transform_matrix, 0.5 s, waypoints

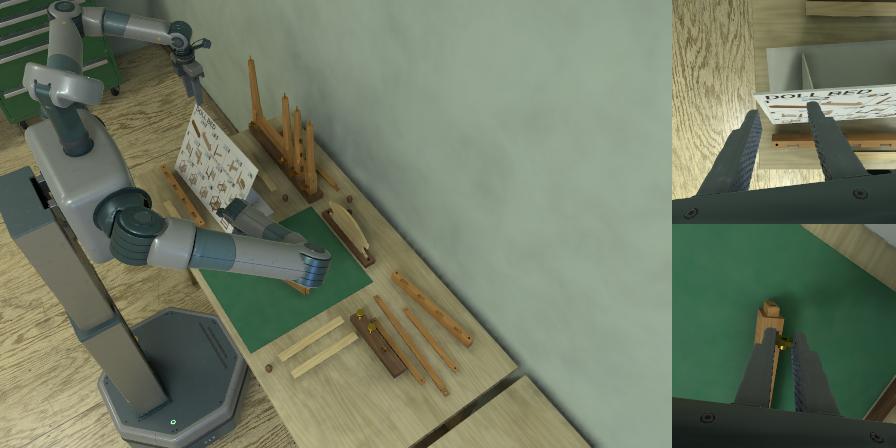R 430 -66 860, 23 7 -97, 91 33 24, 17. L 501 483 1079, 1 -1 -100, 14 -99 1, 48. Base. Camera 5 -1096 2448, 35 49 -80, 83 -56 2
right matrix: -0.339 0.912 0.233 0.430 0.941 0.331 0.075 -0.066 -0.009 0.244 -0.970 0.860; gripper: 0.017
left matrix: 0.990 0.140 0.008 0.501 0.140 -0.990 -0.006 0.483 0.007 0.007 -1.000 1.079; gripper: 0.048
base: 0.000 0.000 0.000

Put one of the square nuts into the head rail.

right matrix: -0.339 0.912 0.232 0.430 0.941 0.330 0.080 -0.068 -0.003 0.245 -0.969 0.859; gripper: 0.000
left matrix: 0.990 0.140 0.005 0.501 0.140 -0.990 0.001 0.481 0.005 0.000 -1.000 1.080
base: 0.001 -0.001 0.000
